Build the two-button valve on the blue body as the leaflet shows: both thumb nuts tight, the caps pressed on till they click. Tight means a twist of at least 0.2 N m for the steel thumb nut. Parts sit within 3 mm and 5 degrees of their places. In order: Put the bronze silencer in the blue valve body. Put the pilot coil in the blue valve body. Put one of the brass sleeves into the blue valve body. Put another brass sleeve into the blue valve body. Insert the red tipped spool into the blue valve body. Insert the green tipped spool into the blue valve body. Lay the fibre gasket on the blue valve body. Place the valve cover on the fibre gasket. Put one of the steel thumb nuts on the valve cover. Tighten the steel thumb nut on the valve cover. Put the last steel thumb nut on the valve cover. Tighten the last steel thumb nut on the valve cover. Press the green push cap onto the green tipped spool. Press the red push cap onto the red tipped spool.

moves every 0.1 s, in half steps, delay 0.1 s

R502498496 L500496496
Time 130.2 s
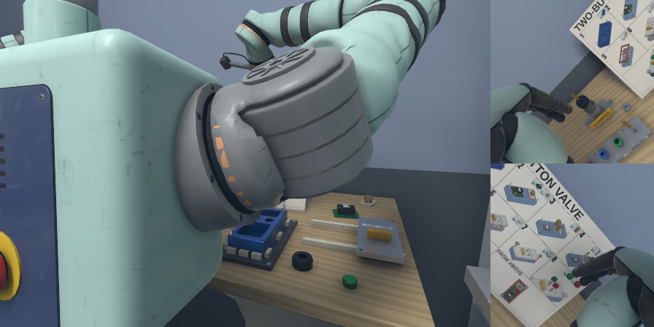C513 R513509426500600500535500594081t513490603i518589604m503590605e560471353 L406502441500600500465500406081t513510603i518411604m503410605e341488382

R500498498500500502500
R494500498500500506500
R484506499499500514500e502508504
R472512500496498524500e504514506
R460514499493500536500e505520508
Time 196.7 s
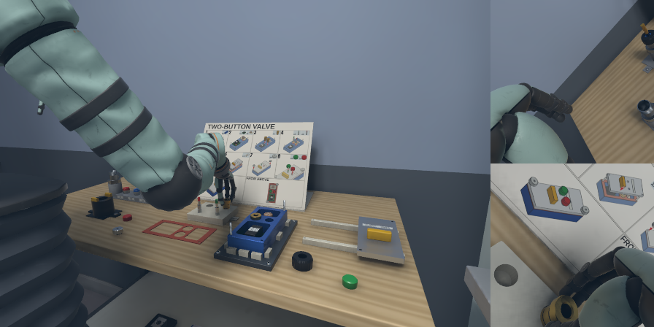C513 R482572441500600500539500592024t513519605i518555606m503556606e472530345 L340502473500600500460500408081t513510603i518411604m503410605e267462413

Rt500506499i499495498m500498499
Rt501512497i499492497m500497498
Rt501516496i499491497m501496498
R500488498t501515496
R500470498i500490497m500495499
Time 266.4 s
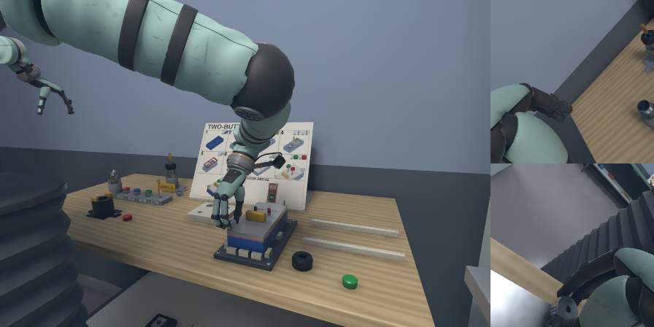C513 R491565383500600500438500422019t512523604i520553605m505555605e505496336 L340502473500600500460500408081t513510603i518411604m503410605e267462414

Rt500499500i500501500
Rt500498500i500501500m500501500
R500498498t500497500i500502500m500502500
Rt500494500i499506500m500506500
Rt500495500i499508500m500507500
Rt500497500i500506500m500504500
hold
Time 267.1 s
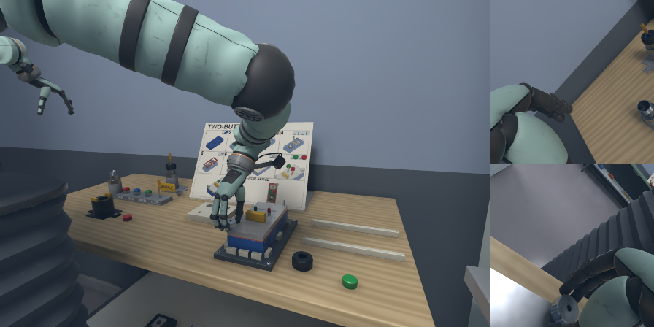C513 R491565383500600500438500422032t512516604i520560605m506562606e505496336 L340502473500600500460500408081t513510603i518411604m503410605e267462413

R498496498500498500500
R490496503500484498500
R483496509500470498500
R481496509500466500500t500501500
R478496502500466500500
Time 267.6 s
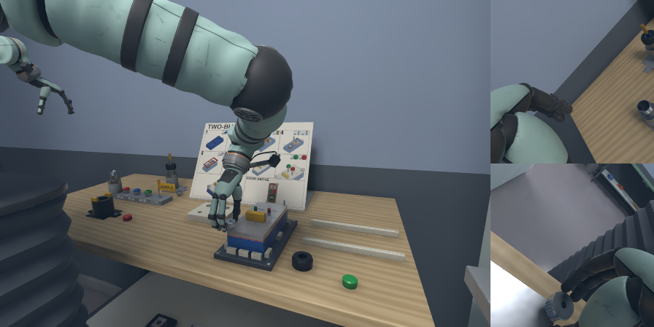C513 R489564384500600500447500415035t512515604i520563605m506563606e505496338 L340502473500600500460500408081t513510603i518411604m503410605e267462413

R477496488500480500500
R486498477500494500500
R528498466
R569498467
R566498499
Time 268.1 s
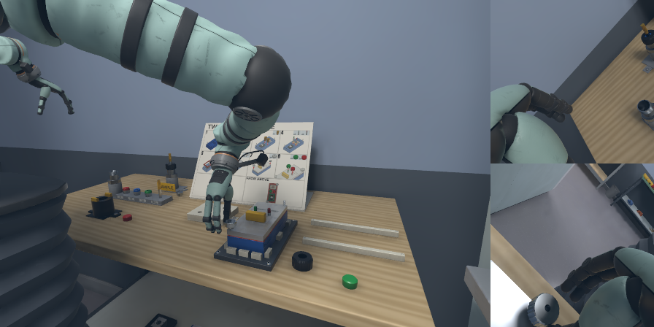C513 R487564381500600500462500408036t509515604i520563605m506563606e505496337 L340502473500600500460500408081t513510603i518411604m503410605e267462413

R538498535t507506500
R479498549t502502500
R429498539
R430496501
R460496463i498494500m499496499
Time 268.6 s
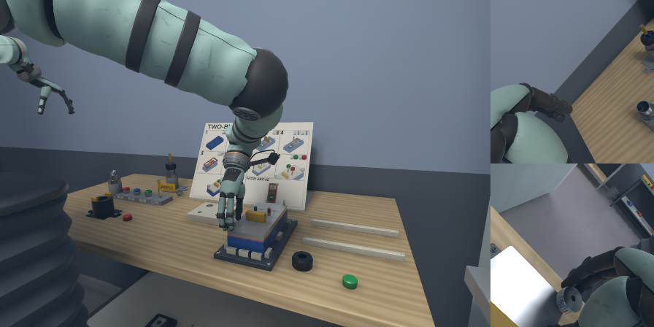C513 R490565387500600500462500408038t513516604i522568606m506566606e503496343 L341502473500600500460500408081t513510603i518411604m503410605e267462414

R522498447
R569498459i500499500e513494457
R568498497
R538500535t506506500
R476498550t502502500
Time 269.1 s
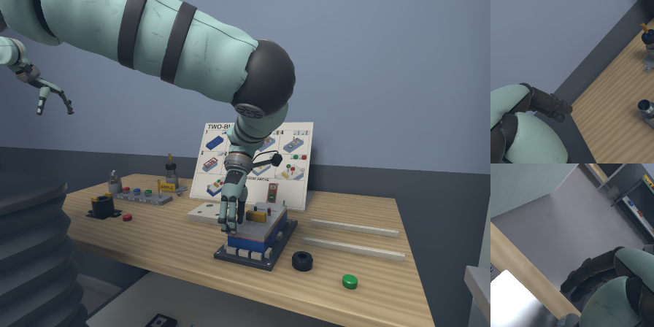C513 R495564380500600500462500408035t511514605i520562605m505562605e506495336 L340502473500600500460500408081t513510603i518411604m503410605e267462413

R427498539m500501500
R428496501m499495499
R460496463t499500500
R520498449
R569498459
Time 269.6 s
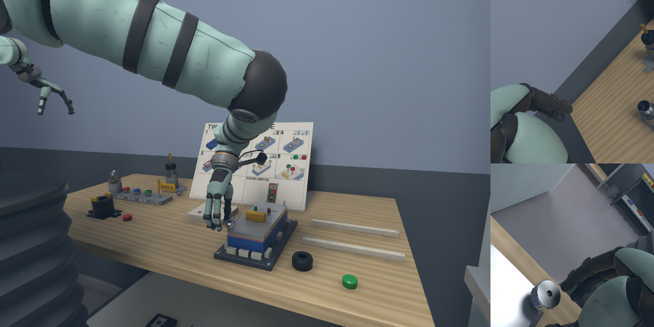C513 R485564383501600500462500408034t513516605i520563605m505563605e504497340 L340502474500600500460500408081t513510603i518411604m503410605e267462414

R568498497t502501500
R538500535t506506500
R476498550t502502500
R427496541
R428496501
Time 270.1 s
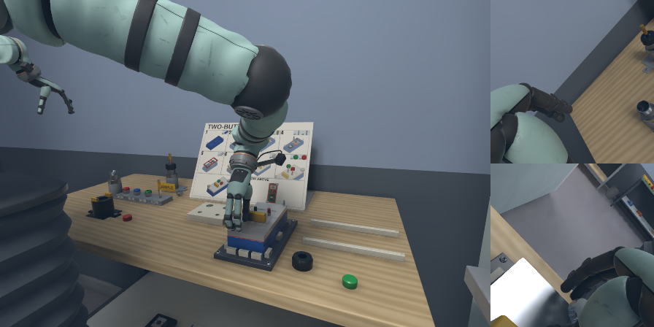C513 R494565385500600500461499408037t513516605i520562605m507568606e504496342 L341502473500600500460500408081t513510603i518411604m503410605e267462414

R460496463m499496500
R522498449
R569498459
R568500497
R538500535t505506500
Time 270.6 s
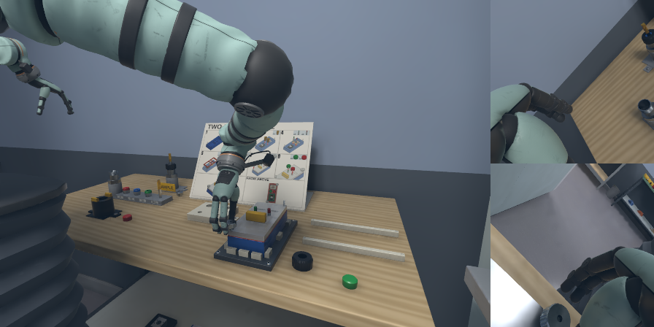C513 R492564380501600500462500408039t508511605i520563605m505562605e506495336 L340502474500600500460500408081t513510603i518411604m503410605e267462413

R476498550t502502500e481516547
R427496541t500501500
R428496501
R460496463m500496499
R520496449
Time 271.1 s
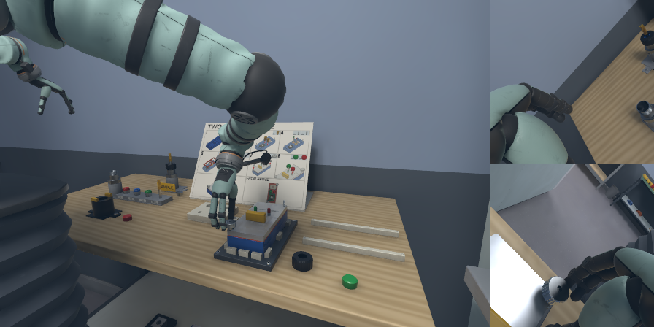C513 R487565386501600500462500408035t513516605i521564606m505563606e503497342 L341502473500600500460500408081t513510603i518411604m503410605e267462414

R567498459m500500499
R568500497m500501500
R538500535t506506500
R476498550t502502500
R427496539
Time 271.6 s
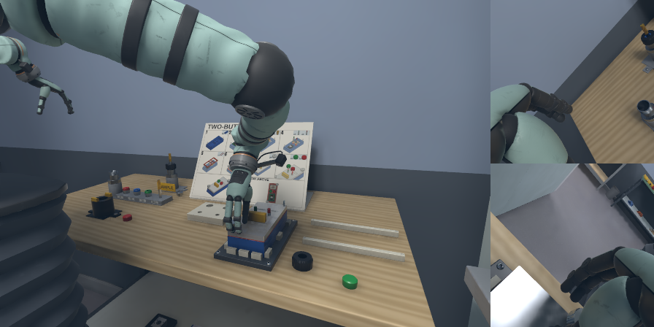C513 R497565383500600500461500408034t512516605i520562605m505563605e505496339 L341502473500600500460500408081t513510603i518411604m503410605e267462413

R428496501m499494499
R460496463
R522498449m500499500
R569498459
R568498497
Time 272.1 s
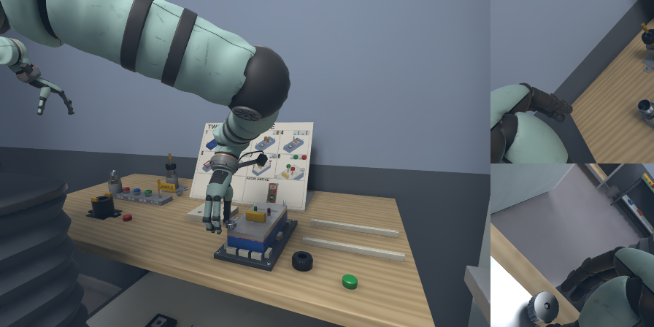C513 R487565381501600500462500408035t510515605i520563605m506562605e505496337 L340502474500600500460500408081t513510603i518411604m503410605e267462413

R538500535t506506500
R476498550t502502500
R427496541
R428496501t499500500
R461496461m499496499e507508464
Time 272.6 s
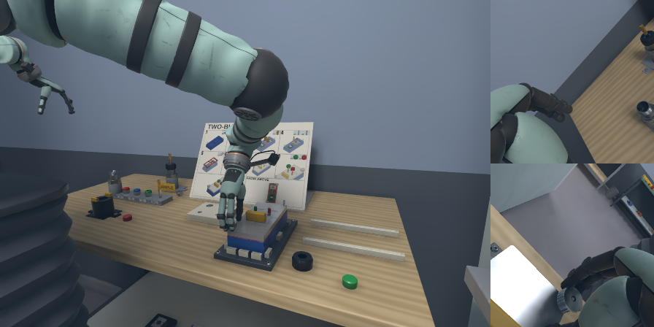C513 R490565387500600500462500408038t513516605i522568606m506566606e503496343 L341502473500600500460500408081t513510603i518411604m503410605e267462414

R520498447
R569500459
R568500499t503501500
R538500535t507506500
R476498550t502502500
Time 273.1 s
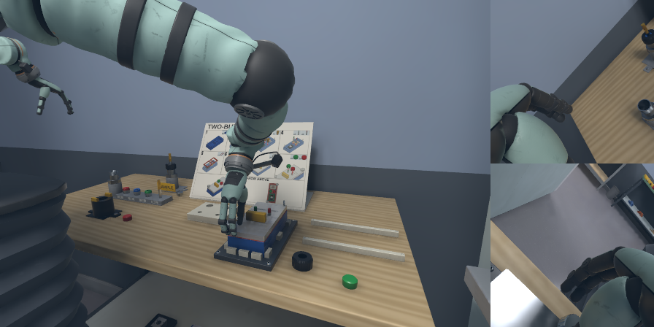C513 R495565380500600500461500408036t511514605i520562605m505562605e506496336 L340502473500600500460500408081t513510603i518411604m503410605e267462413

R427496541
R428496501
R460496463
R520496449m500499500
R567498459
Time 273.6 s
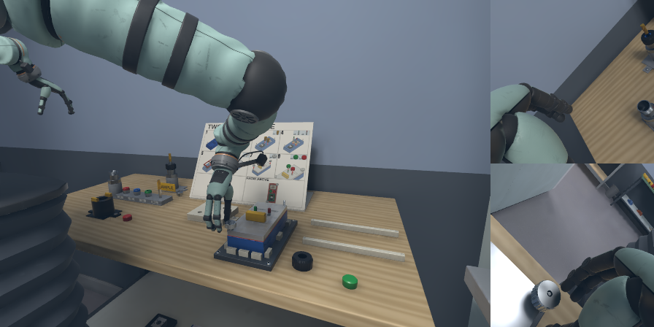C513 R485565384501600500462500408034t513516605i520563605m505563605e504497340 L340502474500600500460500408081t513510603i518411604m503410605e267462414

R568500497
R538500535t506506500
R476498550t502502500
R429496541t500501500
R445496510
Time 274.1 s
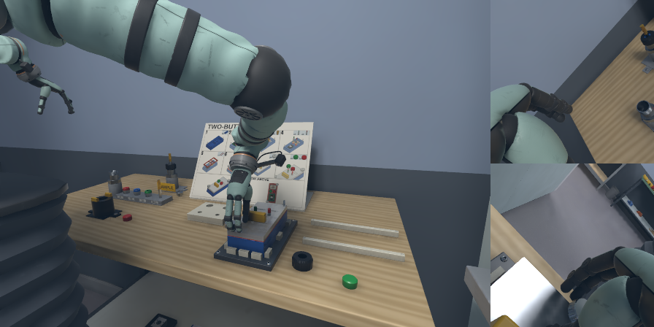C513 R494565385500600500461500408037t513516605i520562605m507568606e504496342 L341502473500600500460500408081t513510603i518411604m503410605e267462414

R485496481
R502498478i499496500
R503498490i500499500
hold
hold
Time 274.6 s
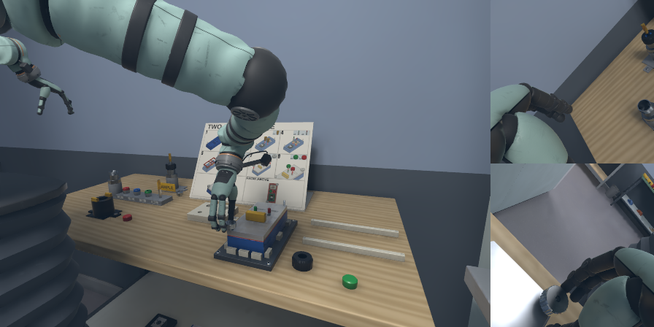C513 R488565384500600500462500408034t513516605i520562606m505563605e504496341 L340502473500600500460500408081t513510603i518411604m503410605e267462413

hold
hold
R481498489
R473498478
R520498469
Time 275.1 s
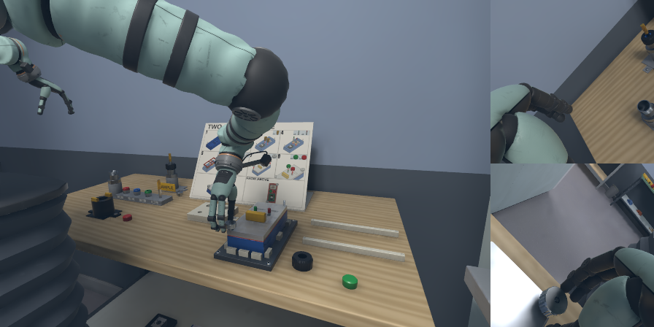C513 R487565384500600500462500408034t513516605i520562605m505562605e504496340 L340502473500600500460500408081t513510603i518411604m503410605e267462413

R566498469e508498467
R566498499e500500496
R536498535t507506500
R476498550t502502500
R429498539
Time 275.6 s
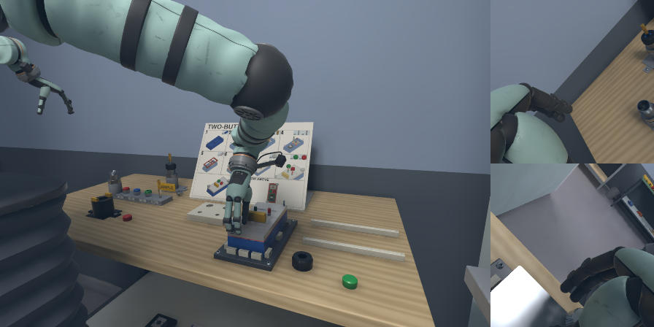C513 R496565383500600500461500408034t512516605i520562605m505562605e505496339 L340502473500600500460500408081t513510603i518411604m503410605e267462413

R430496501
R462496463i498494499
R522498447i499498500
R567498457
R566498497
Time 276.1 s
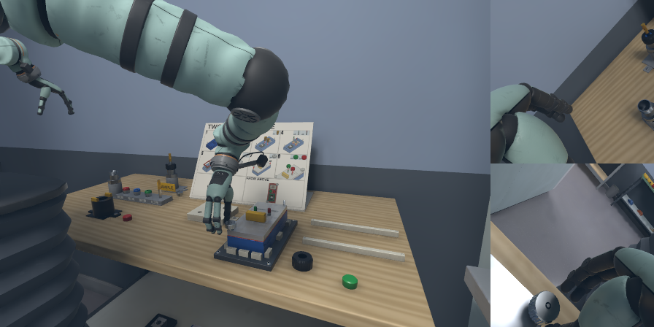C513 R487565381501600500462500408035t511515605i520562605m505563605e505496337 L340502474500600500460500408081t513510603i518411604m503410605e267462413

R538500535t507506500
R478498551
R429496541t500501500
R428496501
R458496463i498495499m499495499
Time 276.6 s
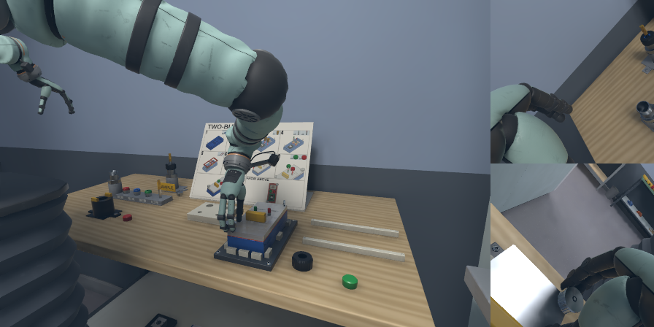C513 R490565387500600500462500408038t513516605i522567606m506566606e503497343 L341502473500600500460500408081t513510603i518411604m503410605e267462414

R520496449m500499500
R567498459
R566500497
R538498535t507506499
R476498550t502502499
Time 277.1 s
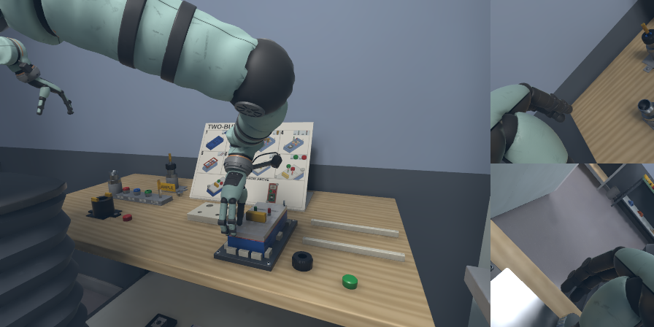C513 R495565380500600500462500408036t511514605i520562605m506562605e506495337 L340502473500600500460500408081t513510603i518411604m503410605e267462413

R431496541e481518537
R445494510
R483496481m499495499
R502496478i499496500m500499500
R505498488i500499500
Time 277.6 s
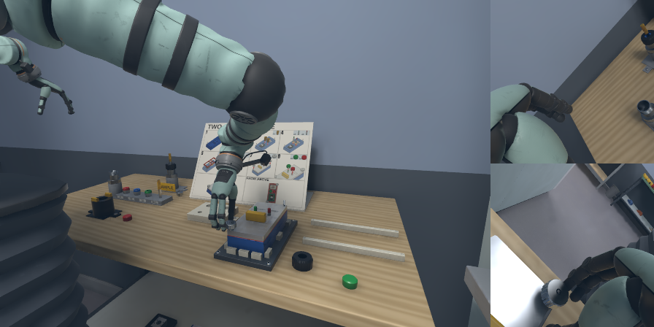C513 R488565385501600500462500408034t513516604i520563605m506563605e504497341 L340502474500600500460500408081t513510603i518411604m503410605e267462413

hold
hold
hold
hold
R508498497
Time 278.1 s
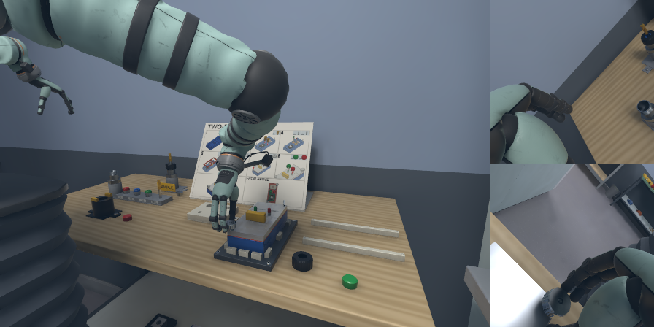C513 R489565384500600500461500408034t513516604i520562605m506562605e504497340 L341502473500600500460500408081t513510603i518411604m503410605e267462413

R519500493
R516500495
hold
hold
hold
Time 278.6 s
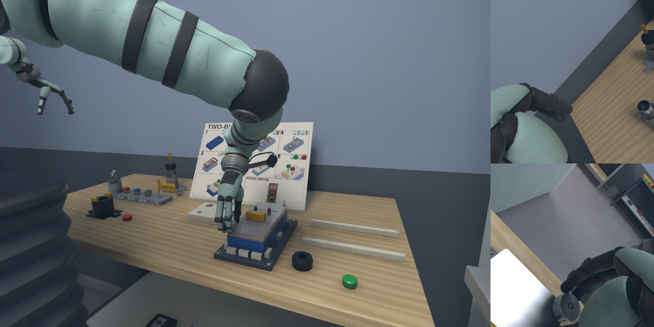C513 R491566384500600500461500408034t513516604i520562605m506562605e504497340 L340502473500600500460500408081t513510603i518411604m503410605e267462413

Rt500501501i500498500m500497500
Rt500507501i500492500m500491500
Rt500511500i500489500m500489500
Rt500504499i499499500m499498499
Rt501514495i499495498m499493496
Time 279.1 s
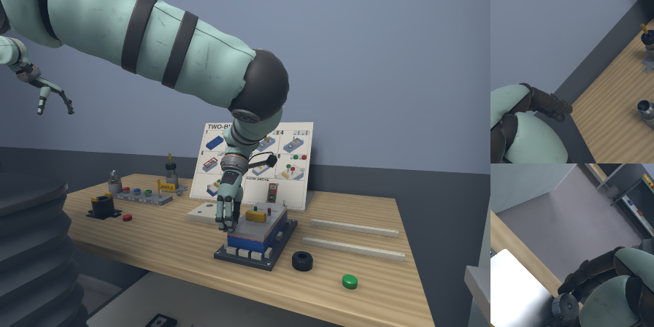C513 R491566384500600500462500408021t513523605i521556606m506557607e504497340 L340502473500600500460500408081t513510603i518411604m503410605e267462413

Rt503528488i498488495m499486493
R500498500500502500500t505535482i498482493m499482491
R498496498502514500500t504533482m499481491
R498496498502526500500t503534481i497480492m499477489
R496496498500530500500
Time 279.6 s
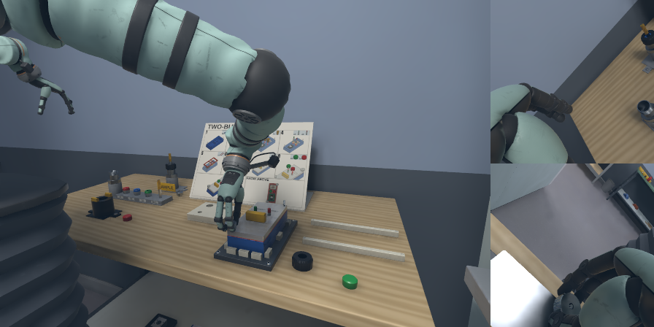C513 R491566384500600500455500411016t514527603i521554604m504557605e504497339 L341502473500600500460500408081t513510603i518411604m503410605e267462414

R498496498500532500500
R500496498500532500500t504535480i494483493
R500496498500528500500t505534481i494485494m494478490
R498496500500518500500t506532484i495486495m494479491
Rt508531485
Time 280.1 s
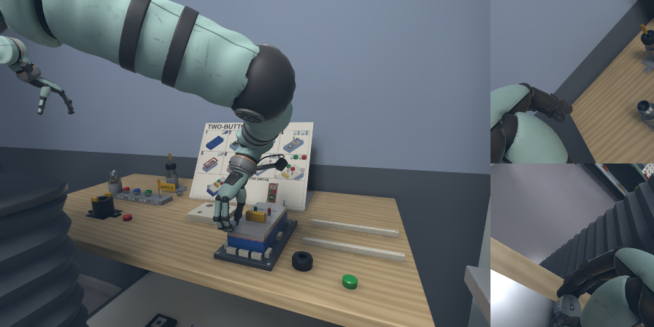C513 R492566383500600500432500427016t509527603i521553604m507558605e505497336 L341502473500600500460500408081t513510603i518411604m503410605e267462414

Rt509530486i497486495
Rt509529486i497487495m494479491
R496496502502502500500t508527487i497488495m494480491
R496496502502514500500t508526488i497488496m497481492
R496496502500526500500t506527487i497487495
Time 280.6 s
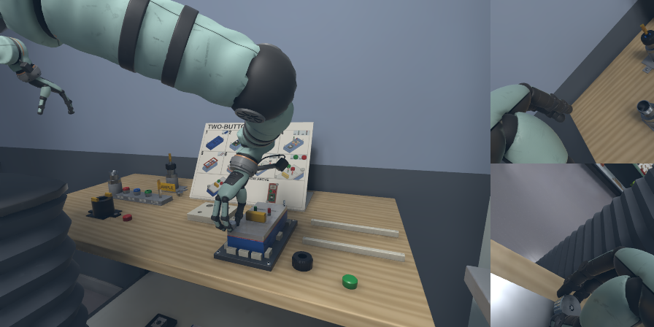C513 R492566383500600500429500429016t512526603i520553605m505557606e506496335 L341502473500600500460500408081t513510603i518411604m503410605e267463414

R496496502500530500500t506530485i497486494m498480490
R496496502502530500500
R496496502502518500500
R496496504t506532484i497485494m502480491
R496496504500502500500t506533482i498484494m503479490
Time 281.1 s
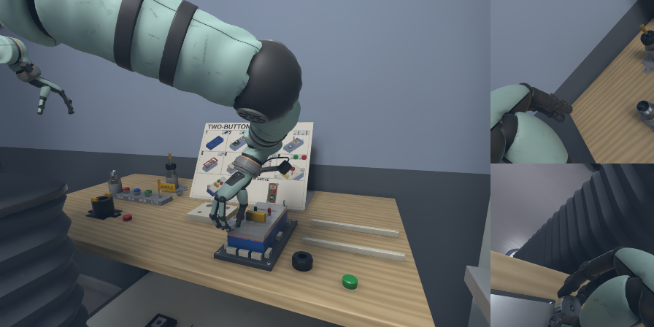C513 R492566383501600500416501446016t513526603i520553604m502556605e506496331 L341502473500600500460500408081t513510603i518411604m503410605e267463414

Rt506534482
R498496502500504500500t505533482
R500496500500514500500t504532483i495485494
R500496500502524500500t504530485i495487495m494480491
R500496500502530500500
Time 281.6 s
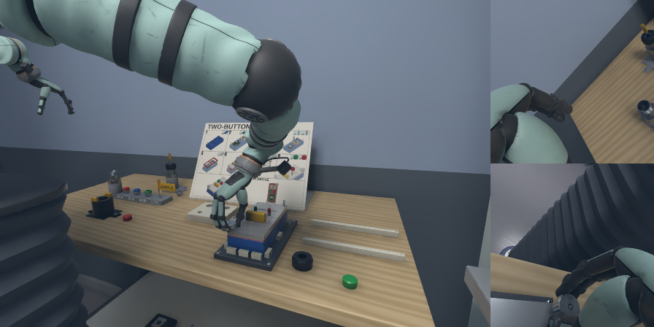C513 R491566383501600500412500452016t514526604i522553605m509557605e506496331 L340502473500600500460500408081t513510603i518411604m503410605e267463414

R498496502500530500500t506528487i497487495m496480491
R498496504500520500500
hold
hold
hold
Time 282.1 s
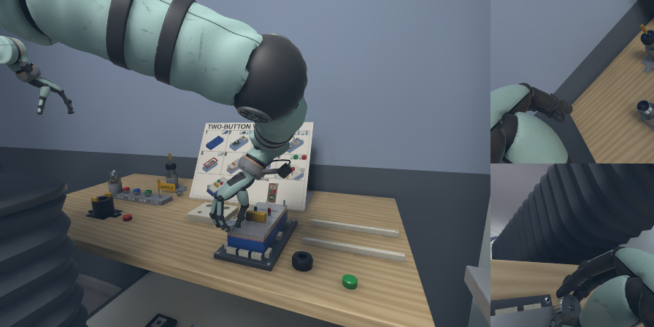C513 R492566383500600500405500468016t512526603i521552604m505557606e507496327 L340502473500600500460500408081t513510603i518411604m503410605e267463414

R498496504500516500500
R498496504500528500500
R498496504502532500500
R498496504502532500500
R498496504500520500500
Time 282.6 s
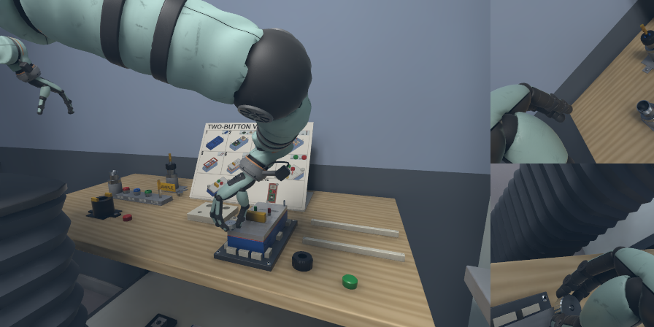C513 R491566383500600500401500486016t512526603i521552604m505558606e507496323 L341502473500600500460500408081t513510603i518411604m503410605e267463414

hold
hold
R500496506502516500500
R500496506502530500500
R500496504500534500500
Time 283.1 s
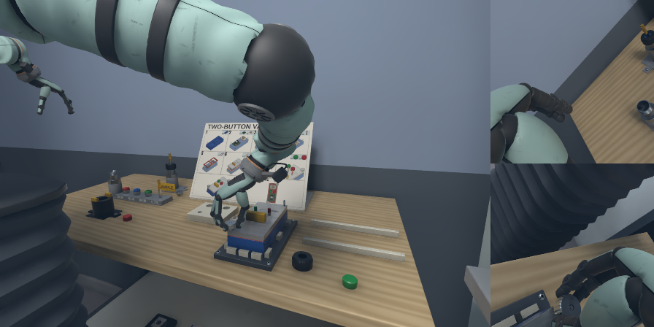C513 R491566383500600500400500499016t511526603i522552604m505557606e508495320 L341502473500600500460500408081t513510603i518411604m503410605e267463414

R500496504500532500500t510527487m500481491
R500496504502520500500
hold
hold
R500496502500514500500
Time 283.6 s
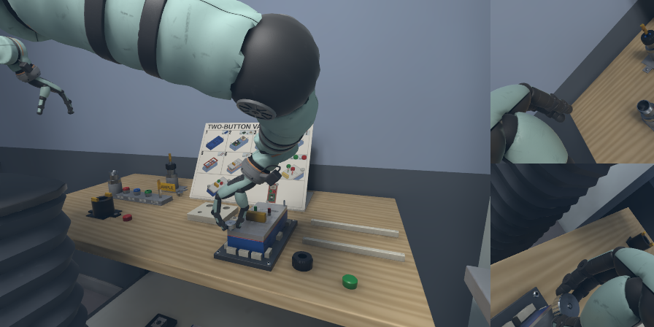C513 R491566383500600500401500516017t510526603i522553605m506557606e508495316 L340502473500600500460500408081t513510603i518411604m503410605e267463414

R500496502500528500500t512528487i495486495
R500496500500534500500
R500496500500532500500
R500496502502520500500
R504496504502508498500
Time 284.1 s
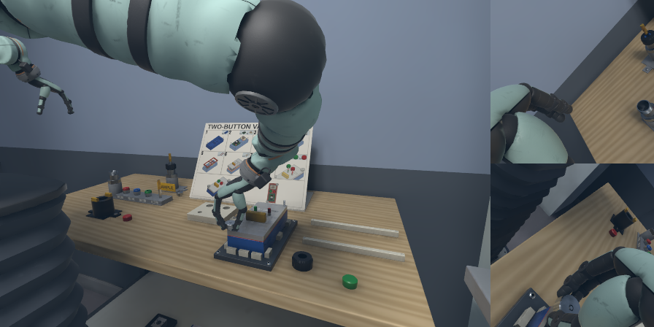C513 R491566382500600500407500538013t519529603i520552605m506556605e508493311 L340502473500600500460500408081t513510603i518411604m503410605e267463414

Rt495521489m499484493
Rt492507497i499492496m499487494
Rt494503499i499492497m499489495
R512490503t494496502i500497498m499494497
R512482503t492481507i501507501m499504500
